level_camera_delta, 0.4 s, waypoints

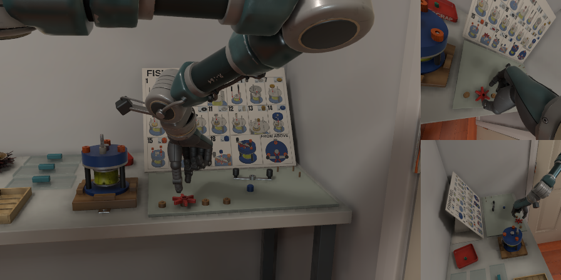R -53 299 788, -1 100 0, 29 1 96, 23, tips 15 20 124, 16 74 125, 6 43 74, -10 40 66, -21 39 60. Base. Camera 361, 0 26 97, 100 -1 0

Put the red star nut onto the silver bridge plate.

R500534499500499500501t500500500i500500500m500500500r500500499l500500500 B500500500
